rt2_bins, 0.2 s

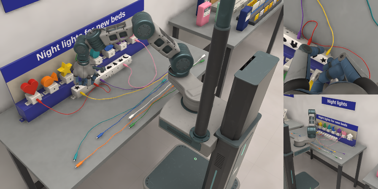R 571 281 112, 15 0 -99, 20 98 3, 18, tips 0 -39 157, -16 0 127, 0 -2 144, 22 0 96. Base. Camera -391 924 1056, 49 -56 -67, -75 -66 0

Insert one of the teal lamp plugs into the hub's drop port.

0 114 100 135 117 131 101 249 128 128 128 128 128 128 128 128 128 128 128 128 128 128 128
